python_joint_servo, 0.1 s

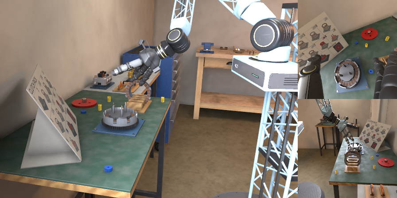R joints 54 50 60 141 30 -60 66, 679 -48 1070, 80 -13 -59, -41 -84 -36, 152, tips 0 -92 176, 30 122 159, 0 90 179, -30 125 157. Torso joints 628. Base. Camera 664 1191 1353, -7 -95 -30, -100 6 3
arm.servo_j([0.936, 0.877, 1.044, 2.469, 0.522, -1.040, 1.152])
arm.gripper.move(0.152)
arm.move_thumb(0.000, -0.092, 0.176)
arm.move_index(0.030, 0.122, 0.159)
arm.move_middle(0.000, 0.090, 0.179)
arm.move_ring(-0.030, 0.125, 0.157)
torso.move(0.628)
base.move(0.000, 0.000, 0.000)

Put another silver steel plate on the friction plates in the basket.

arm.servo_j([1.063, 0.769, 1.050, 2.434, 0.502, -0.775, 1.268])
arm.move_thumb(0.000, -0.093, 0.176)
arm.move_index(0.030, 0.125, 0.157)
